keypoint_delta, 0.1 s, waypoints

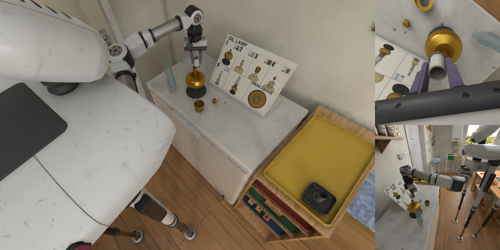R -5 577 818, 1 100 -1, -100 1 9, 30. Base. Camera 818, -8 82 57, 100 9 0

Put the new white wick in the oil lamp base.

R489513516491501505505500503 B500500500
